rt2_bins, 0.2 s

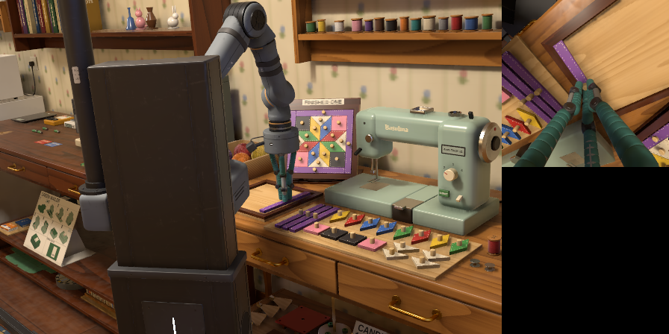R 489 -99 799, 0 0 -100, 38 93 0, 11. Base. Camera -1140 -462 1376, 93 26 -28, 25 -97 -8

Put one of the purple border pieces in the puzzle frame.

0 128 128 123 128 128 128 240 128 128 128
